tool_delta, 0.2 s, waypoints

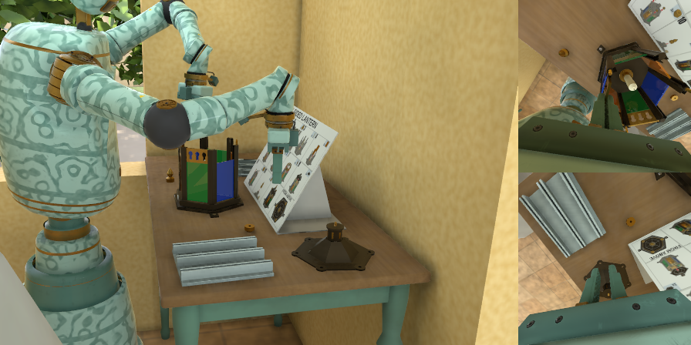R 51 374 1188, 0 100 0, 4 0 100, 17. L -189 338 1563, -8 99 -8, 68 0 -73, 3. Base. Camera 1336, 1 29 96, 100 -2 0

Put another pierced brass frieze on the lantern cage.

R500500500500500500500 L501500503500500500497 B500500500
